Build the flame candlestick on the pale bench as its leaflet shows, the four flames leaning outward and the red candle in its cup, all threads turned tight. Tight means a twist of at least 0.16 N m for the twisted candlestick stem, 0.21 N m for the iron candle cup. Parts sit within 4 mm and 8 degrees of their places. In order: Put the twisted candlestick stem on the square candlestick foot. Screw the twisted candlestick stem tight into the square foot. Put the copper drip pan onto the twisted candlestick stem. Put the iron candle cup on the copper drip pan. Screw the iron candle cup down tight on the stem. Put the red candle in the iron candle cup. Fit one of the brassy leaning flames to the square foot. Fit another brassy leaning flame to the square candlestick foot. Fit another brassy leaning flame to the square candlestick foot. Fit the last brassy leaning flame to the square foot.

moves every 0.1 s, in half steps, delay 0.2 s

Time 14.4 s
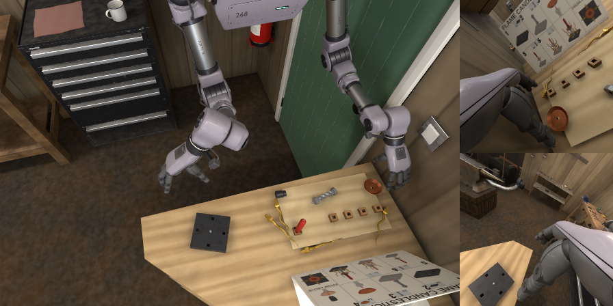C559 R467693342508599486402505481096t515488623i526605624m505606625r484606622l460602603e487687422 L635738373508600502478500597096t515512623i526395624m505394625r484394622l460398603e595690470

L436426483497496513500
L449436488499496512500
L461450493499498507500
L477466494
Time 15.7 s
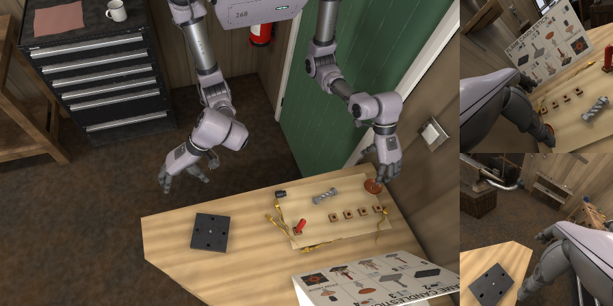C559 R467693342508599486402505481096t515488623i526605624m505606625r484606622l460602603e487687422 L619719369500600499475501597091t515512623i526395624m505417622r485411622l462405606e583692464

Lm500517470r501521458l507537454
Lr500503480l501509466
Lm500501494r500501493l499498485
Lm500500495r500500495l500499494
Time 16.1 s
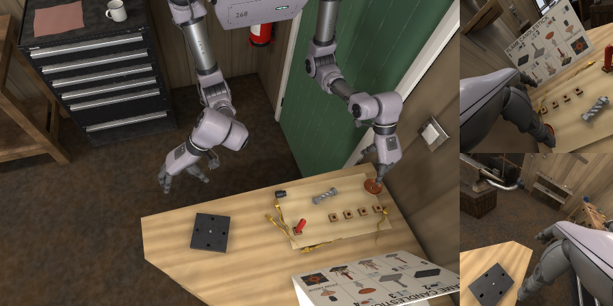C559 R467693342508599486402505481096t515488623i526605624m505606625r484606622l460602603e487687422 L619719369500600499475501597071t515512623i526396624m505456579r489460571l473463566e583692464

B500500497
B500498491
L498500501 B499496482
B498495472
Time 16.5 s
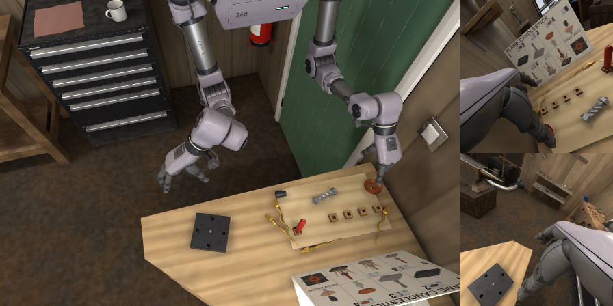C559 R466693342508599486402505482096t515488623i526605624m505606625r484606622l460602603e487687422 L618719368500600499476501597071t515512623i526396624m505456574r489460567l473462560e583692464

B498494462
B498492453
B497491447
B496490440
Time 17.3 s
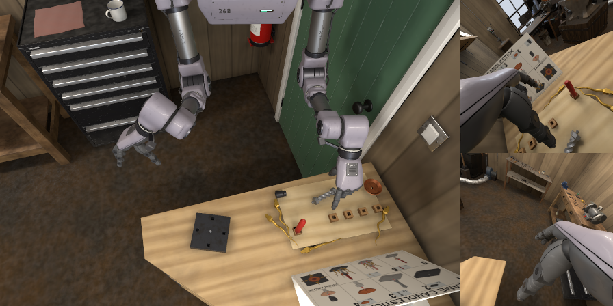C559 R422693365503599484401505513096t515488623i526605624m505606625r484606622l460602603e466687436 L574719344500600499506501600071t515512623i526396624m505456574r489460567l473462560e570692446

B495487420
B495486417
B495485418
B495486421
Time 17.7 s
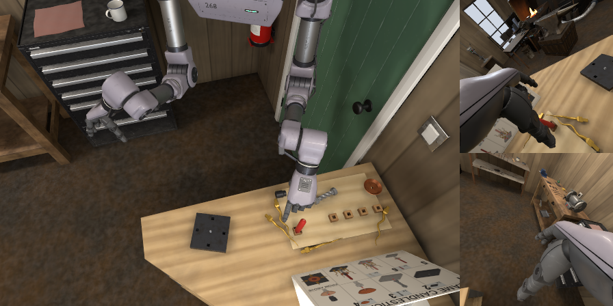C559 R394693392499599484407505536096t515488623i526605624m505606625r484606622l460602603e453687450 L537719335500600500530500595071t515512623i526396624m505456574r489460567l473462560e557692435

B495487423
B496488427
B496488432
B496489438
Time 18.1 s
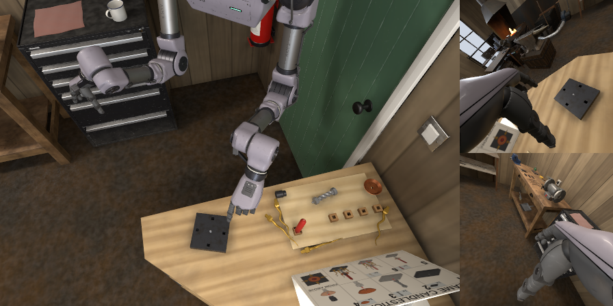C559 R373693425496599484418505557096t515488623i526605624m505606625r484606622l460602603e445687467 L499719336500600500552500586071t515512623i526396624m505456574r489460567l473462560e541692428

B497491444
B497492451
B498493459
B498494467
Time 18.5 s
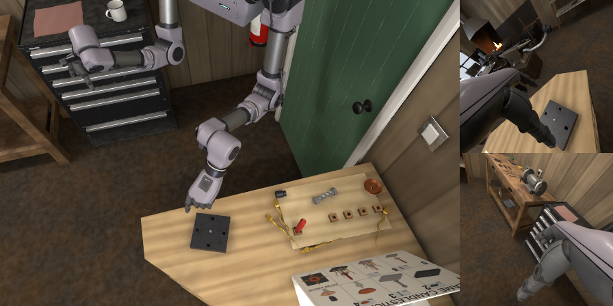C559 R363693451493599485429505570096t515488623i526605624m505606625r484606622l460602603e441687480 L471719342500600500566500575071t515512623i526396624m505456574r489460567l473462560e530692425

B499496476
B499497486
hold
hold
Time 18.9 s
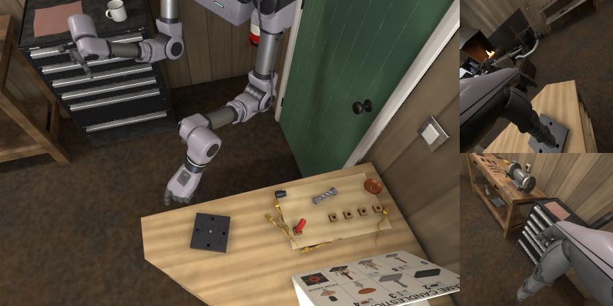C559 R360693463492599486435505576096t515488623i526605624m505606625r484606622l460602603e440687486 L460719346500600500571500570071t515512623i526396624m505456574r489460567l473462560e524692425

hold
hold
hold
L529522499505490493500t500498500i499506501
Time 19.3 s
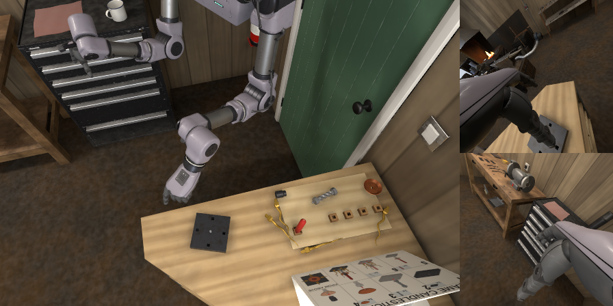C559 R360693463492599486435505576096t515488623i526605624m505606625r484606622l460602603e440687486 L460719346500600500571500570071t515512623i526396624m505456574r489460567l473462560e524692425

L558546500510478484500t500495501i499510501
L579562501514470479500t500492501i499512501
L587570504515466477500t500490501i499511500
L592570505513464476500t500489500i499510500
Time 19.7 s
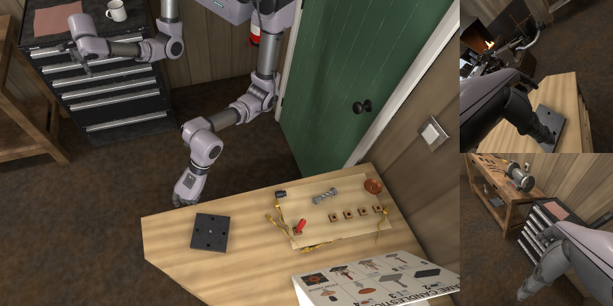C559 R360693463492599486435505576096t515488623i526605624m505606625r484606622l460602603e440687486 L471727346509599507560489579061t515507624i525406626m505456574r489460567l473462560e530692425

L594568509513462476500t500489500i499510500
L601564510510462475500t500490500i499510500
L604556506505464475500t500490500i499511500
L604548506503464474500t500489500i499511500
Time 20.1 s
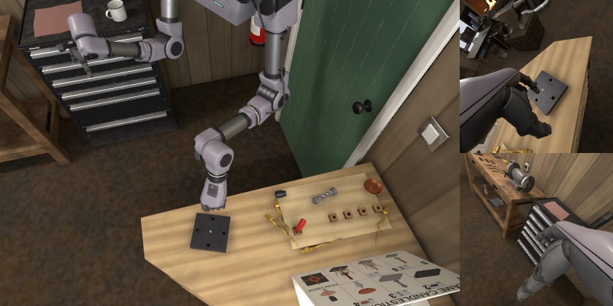C559 R360693463492599486435505576096t515488623i526605624m505606625r484606622l460602603e440687486 L492742349522595521533473590041t515493624i524419626m505456574r489460567l473462560e539691425

L606540507500466473500t500490500i500505500
L610534505497468472500t500491500i500503500
L614532505496468470500t500499500i500505499r500500499
L612524504494470470500t501486497i498520495m500500498r500500497l500500498
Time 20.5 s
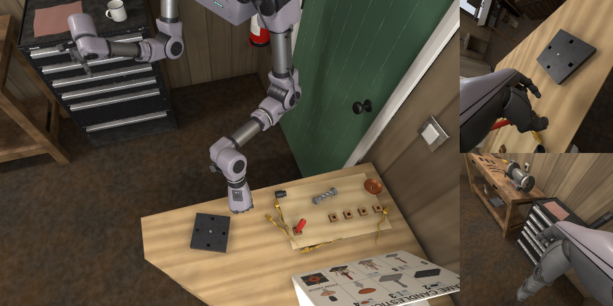C559 R360693463492599486435505576096t515488623i526605624m505606625r484606622l460602603e440687486 L516751351533590529502468595024t515481624i523428626m505456574r489460567l473462560e549689425

L614518505491472469500t499500500i500500501m500501500r500500499l500500499
L615512507489474470500t500497500i500498501m500500501r500500501
L614506510489476470500t499504501i501489502m500500501l500500501
L612498513487476469500
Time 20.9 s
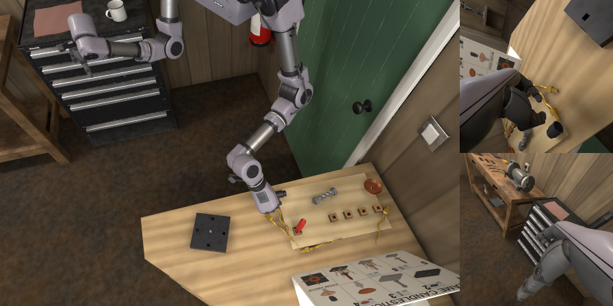C559 R360693463492599486435505576096t515488623i526605624m505606625r484606622l460602603e440687486 L542755352546583533475477594016t515477624i522434625m505457574r489460565l473462559e558686425

L614494519484476468500
L614490521482474469500i500499500
L606492523479474470500
L594500522477476476500
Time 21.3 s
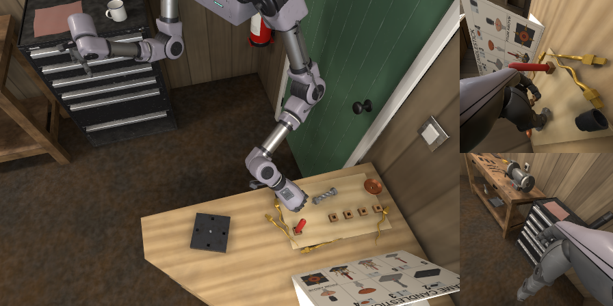C559 R360693463492599486435505576096t515488623i526605624m505606625r484606622l460602603e440687486 L567754356558575534454495589020t515478624i523429626m505457574r489460566l473462559e567683426

L578512521479480481500
L552526514487488488500
L530536512
L511526508
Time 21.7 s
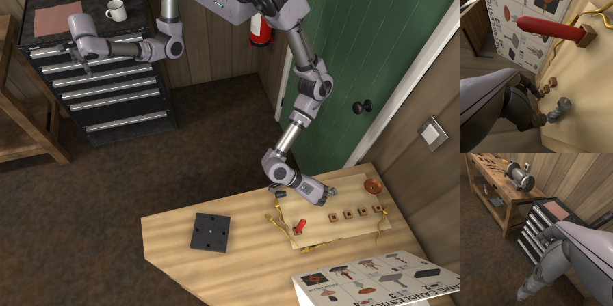C559 R361693463492599486435505576096t515488623i526605624m505606625r484606622l460602603e440687486 L584756360563571532442514580020t515478624i523429626m505457574r489460566l473462559e570681427

L502510504500500500500
hold
L499500498
hold
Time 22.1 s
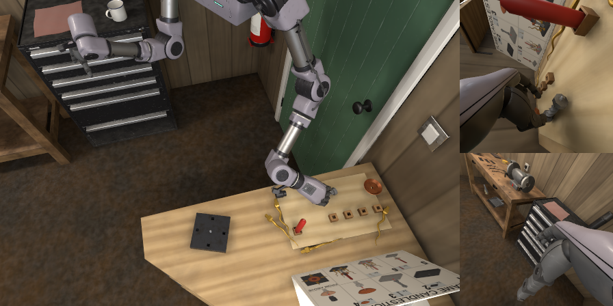C559 R360693463492599486435505576096t515488623i526605624m505606625r484606622l460602603e440687486 L585759361563570532442515580020t515478624i523429626m505457574r489460566l473462559e568682427

hold
L508516503498500501500
L514532506
L516536510
L514534506
L512528505
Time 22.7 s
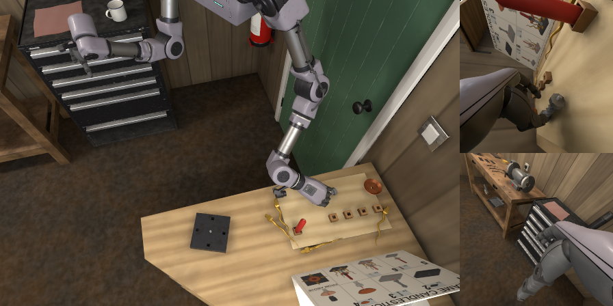C559 R360693463492599486435505576096t515488623i526605624m505606625r484606622l460602603e440687486 L587764362563571532442515580020t515478624i523429626m505457574r489460566l473462559e566683427

L506520504
L504512503
hold
hold
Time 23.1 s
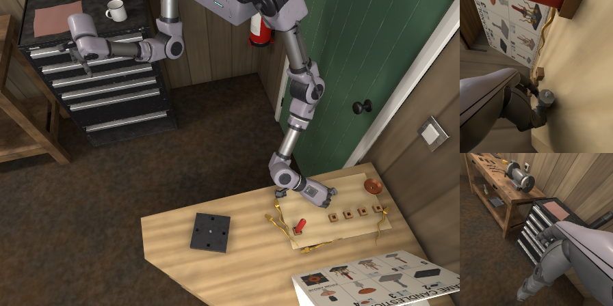C559 R360693463492599486435505576096t515488623i526605624m505606625r484606622l460602603e440687486 L590769363563571532442515580020t515478624i523429626m505457574r489460566l473462559e564684426

hold
Lt500497500i499503500
Lt500495500i499505500
hold
Lt500496500i499505500
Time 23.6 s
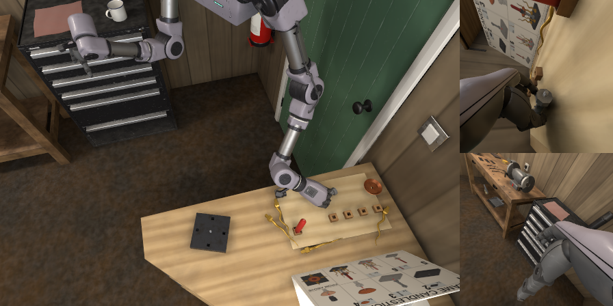C559 R360693463492599486435505576096t515488623i526605624m505606625r484606622l460602603e440687486 L590769363563571532442515580016t515475624i522432626m505457574r489460566l473462559e564684426

Lt500497500i499505500
Lt500497500i499505500
Lt500496500i499505500
Lt500496500i499505500
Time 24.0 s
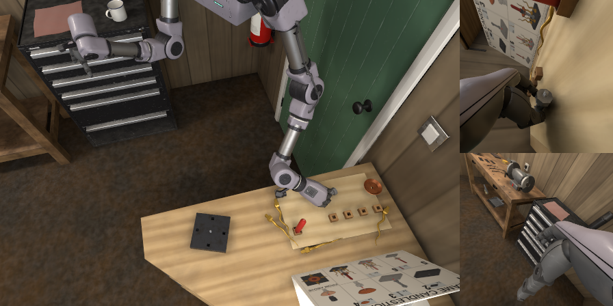C559 R360693463492599486435505576096t515488623i526605624m505606625r484606622l460602603e440687486 L590769363563571532442515580009t515471624i522438626m505457574r489460566l473462559e564684426

Lt500496500i499505500
Lt501496499i500506498
Lt502486495i499515493m500500497r500500497l500500498
Lt503477491i498523488
L500496500t503476490i498523488m500500497r500500497l500500497
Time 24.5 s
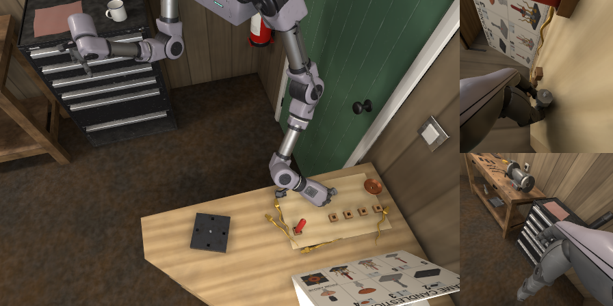C559 R360693463492599486435505576096t515488623i526605624m505606625r484606622l460602603e440687486 L590769363563571532442515580005t515469624i521442626m505457574r489460566l473462559e564684426

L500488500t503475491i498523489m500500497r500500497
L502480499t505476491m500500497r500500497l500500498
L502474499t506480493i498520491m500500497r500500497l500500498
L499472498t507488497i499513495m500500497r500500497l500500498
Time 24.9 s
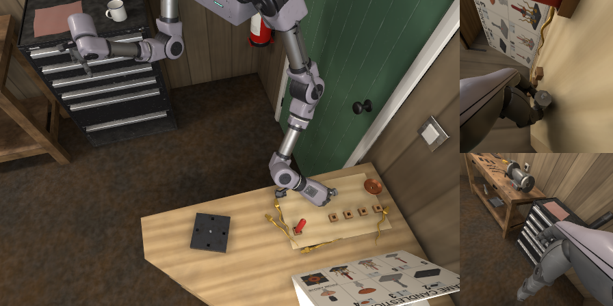C559 R360693463492599486435505576096t515488623i526605624m505606625r484606622l460602603e440687486 L590768363563571532442515580002t511467623i521443625m505457570r489460562l473462556e565683427

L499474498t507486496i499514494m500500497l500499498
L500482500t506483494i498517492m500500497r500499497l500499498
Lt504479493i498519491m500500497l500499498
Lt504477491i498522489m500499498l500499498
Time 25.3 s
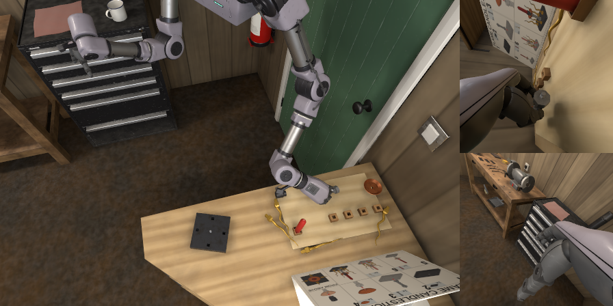C559 R360693463492599486435505576096t515488623i526605624m505606625r484606622l460602603e440687486 L589763363563571532442515580003t514468624i521443625m505456566r489460558l473462554e570681428

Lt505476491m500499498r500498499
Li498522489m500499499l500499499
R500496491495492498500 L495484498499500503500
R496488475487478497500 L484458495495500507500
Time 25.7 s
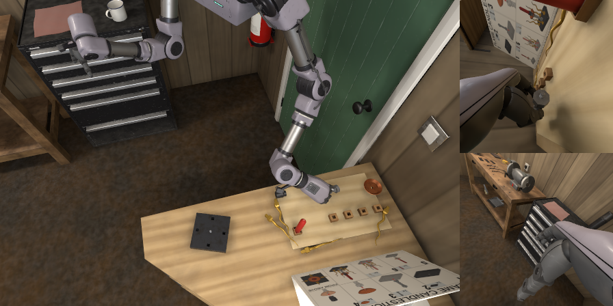C559 R360693463492599486435505576096t515488623i526605624m505606625r484606622l460602603e440687486 L590762363563571532442515580002t513467624i521444625m505456563r488458556l472461551e570681428

R494480461482464496500 L462442488487500515500
R495476453479454497500 L434444479482500527500
R495472451478450500500 L411452473479500533500
R497474450479448502500 L404462470478502536500
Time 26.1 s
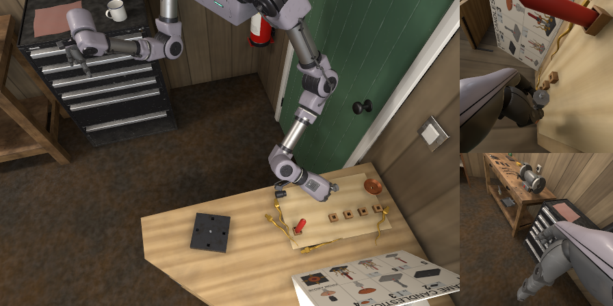C559 R360690457498597476422514561096t515488623i526605624m505606625r484606622l460602603e438686486 L584754361557578527441516579003t513467624i521443625m505455563r488457556l472460551e577677430

R499474449482446504500 L402470469479502535500
R503474452483448506500 L403476468480502532500
R506472454482448509500 L403480463480502532500
R510468457483448511500 L402482462481500534500
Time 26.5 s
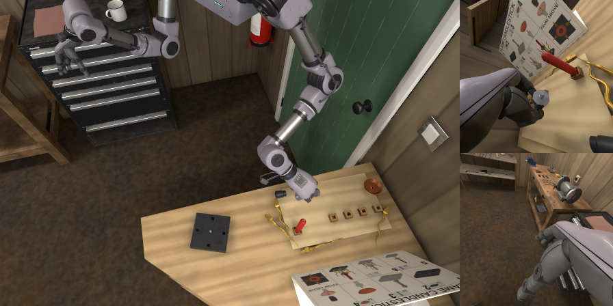C559 R360684445509593464405518524096t515488623i526605624m505606625r484606622l460602603e435686487 L562747354535593512438513578003t513467624i521444625m505455563r488457556l472460551e576678430

R515466459482450513500 L403482463481500534500
R519464462484448517500 L403480463481500534500t507477491
R523462466485448519500 L403480468482500536500
R525460470485450519500 L402482471482500536500
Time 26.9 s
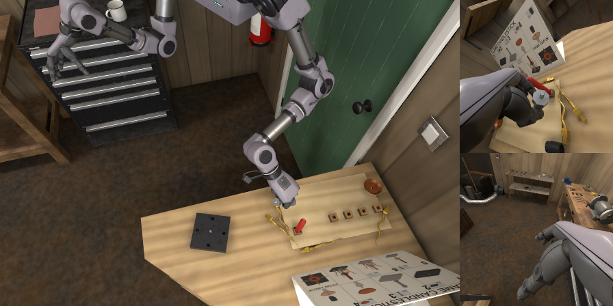C559 R363677436516589457402510484096t515488623i526605624m505606625r484606622l460602603e432687490 L540743346511599498436508576002t513467624i521444625m505455563r488457556l472460551e568682429

R530460471483450520500 L402484473480500537500
R533460472484452521500 L401488476483500538500
R536458473484452521500 L400492474486500538500
R536456473483452524500 L399498472486500538500
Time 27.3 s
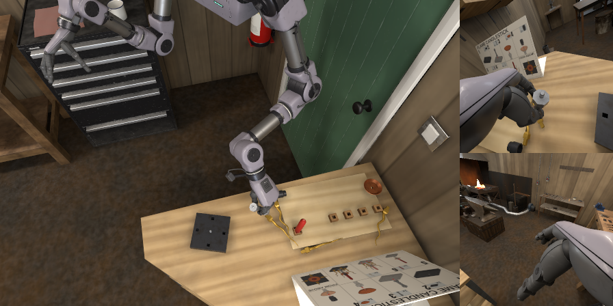C559 R369668429519587454414492449096t515488623i526605624m505606625r484606622l460602603e429687494 L518740339484598485434501576002t513467624i521443625m505455563r488457556l472460551e558687430

R534460474482456522500 L401506476486500538500
R533464477483462520500 L403516477486500538500
R529468481484468517500 L416526479487498536500
R524474486487474515500 L432536485487498533500
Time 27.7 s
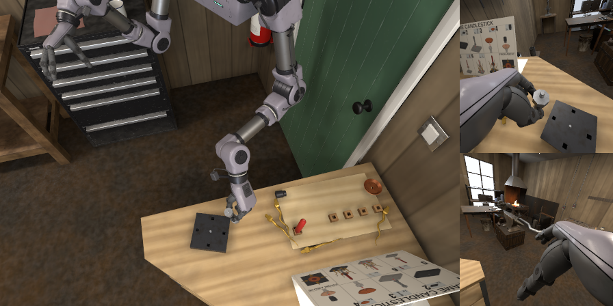C559 R377659423520585451439472426096t515488623i526605624m505606625r484606622l460602603e425686497 L495740333458587475435491576002t513467624i521443625m505455563r488457556l472460551e546690430

R515484490491484509500 L456542493489500523500
R506494495495492503500 L481548498495500512500t508477491i498523489
L497538499
R500502500500500500500 L503518501
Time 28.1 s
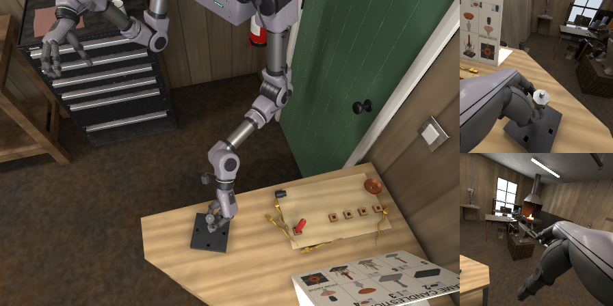C559 R381654420520583447455460420096t515488623i526605624m505606625r484606622l460602603e423686498 L481747329442574468437484576002t513467624i521443625m505455563r488457556l472460551e538692430

hold
hold
hold
hold
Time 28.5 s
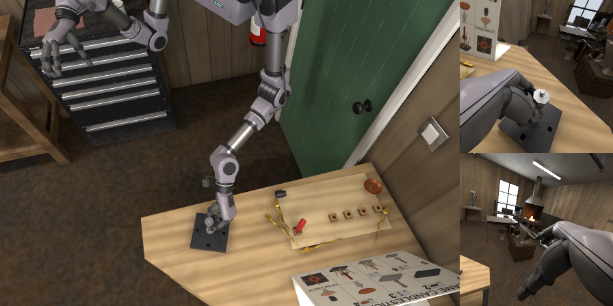C559 R381655420520583447455460420096t515488623i526605624m505606625r484606622l460602603e423686498 L481751330441574468437484576003t514467624i521443625m505455563r488457556l472460551e538692429

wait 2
L499500498
L496504497500500496500
L496506497502500495500
L497508499
L500508500
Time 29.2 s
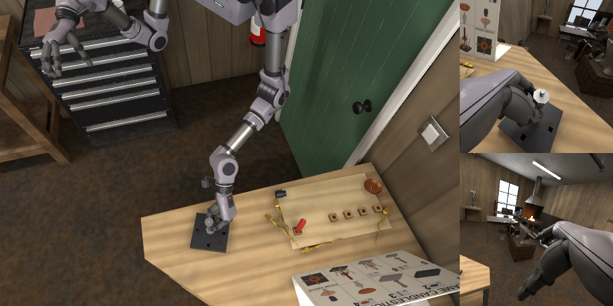C559 R381655420520583447455460420096t515488623i526605624m505606625r484606622l460602603e423686498 L481752329443576468437485576003t514467624i521443625m505455563r488457556l472460551e537692429

L500508500
L499508498
L500508500
L502506499
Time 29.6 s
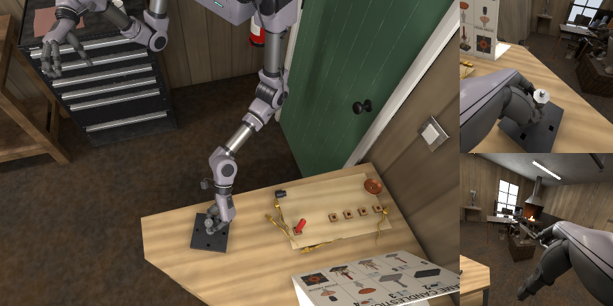C559 R381655420520583447455460420096t515488623i526605624m505606625r484606622l460602603e423686498 L481754329443576468437485576003t514467624i521443625m505455563r488457556l472460551e536692428

L502498499
hold
hold
hold
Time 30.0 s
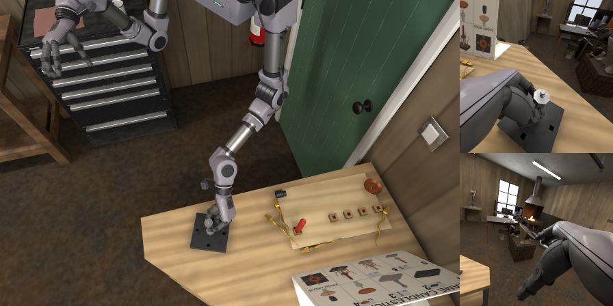C559 R381655420520583447455460420096t515488623i526605624m505606625r484606622l460602603e423686498 L481754329443576468437485576003t514468624i521443625m505455563r488457556l472460551e536692428

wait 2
Lt504486496i499513495
Lt500499500i500501500
Lt500501500i500499500
hold
Lt501500499i500499499
Lt501500500
Lt501504500i501496500
Lt501507500i501491500m500501505r500502504l500501504
Lm500502507r500501505l501502505
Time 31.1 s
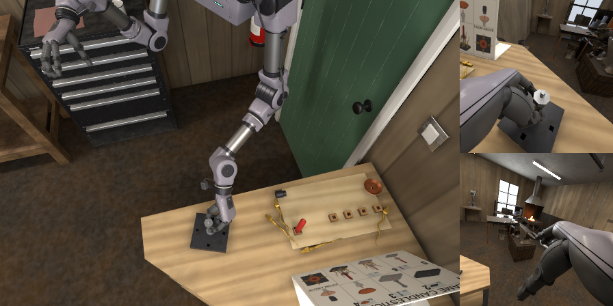C559 R381655420520583447455460420096t515488623i526605624m505606625r484606622l460602603e423686498 L481754329443576468437485576007t514470624i522441625m505455563r488457556l472460551e536692428

L500502500t500502500i500495500m500502508r500501505l501502506
Lm500500506r500501506l500501504
Lm500499504l500500503
Lr500501504
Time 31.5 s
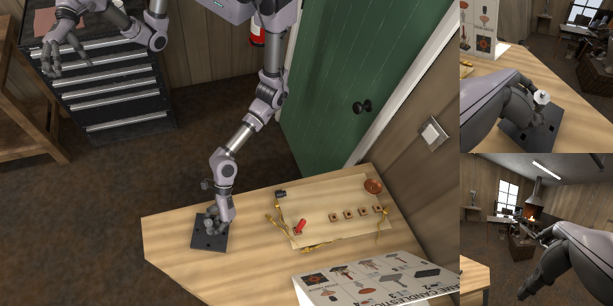C559 R381655420520583447455460420096t515488623i526605624m505606625r484606622l460602603e423686498 L481755329443576468437485576016t515476624i522433625m505458571r488459561l473462557e536692428

Ll500500501
L510488506499500498500m500500501
L529466517499500494500
L539448525502498486500
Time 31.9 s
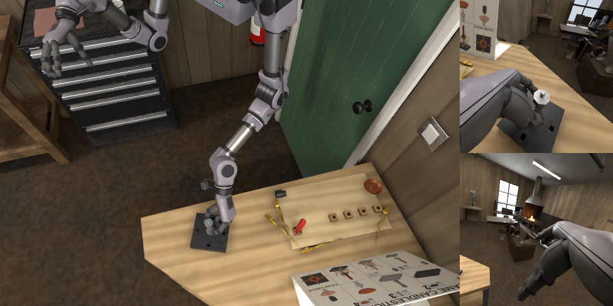C559 R381655420520583447455460420096t515488623i526605624m505606625r484606622l460602603e423686498 L481754329443576468437485576016t515475624i522432625m505456574r489460566l473462559e537692429

L534440523504492473500
L513434512510488470500
L484430495519486479500
L457436468521486489500
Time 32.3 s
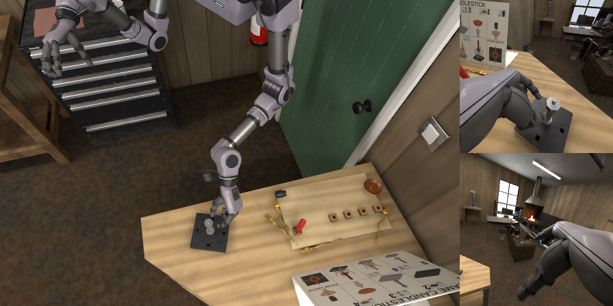C559 R381655420521583447455460420096t515488623i526605624m505606625r484606622l460602603e423686498 L489743334456584468433492573016t515475624i522432625m505457574r489460566l473462559e540692433

L436454438515488495500
L429474421509490496500
L436486422503492496500
L449492434498492496500
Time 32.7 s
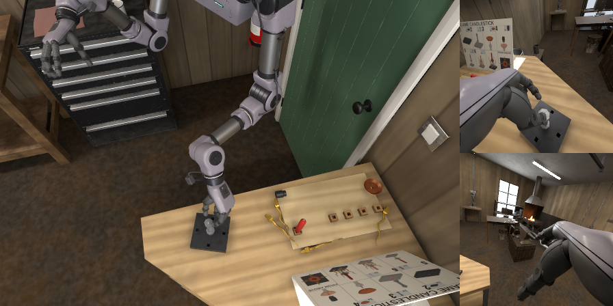C559 R381655420520583447455460420096t515488623i526605624m505606625r484606622l460602603e423686498 L479732325464590475425489566016t515475624i522432625m505457574r489460566l473462559e522690419

L460496446
L473496464497498499500
L487498482
hold
